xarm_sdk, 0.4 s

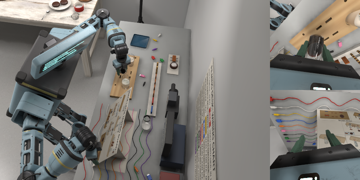R 390 -366 235, 13 2 -99, -25 97 -1, 72. L 401 287 124, 1 -2 -100, 77 64 0, 46. Base. Camera 629 -853 1492, -7 59 -80, 99 15 2
right.set_servo_cartesian([390.2, -365.6, 235.3, -179.3, 7.5, -165.3])
right.set_gripper_position(556)
left.set_servo_cartesian([401.4, 287.1, 123.7, -179.9, 1.2, 129.6])
left.set_gripper_position(354)
base.move(0.0, 0.0, 0.0)

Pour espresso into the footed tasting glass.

right.set_servo_cartesian([389.9, -365.6, 235.4, -179.3, 7.6, -165.3])
left.set_servo_cartesian([401.2, 283.9, 123.7, -179.9, 1.2, 129.6])
left.set_gripper_position(308)
base.move(0.0, 0.1, 0.0)
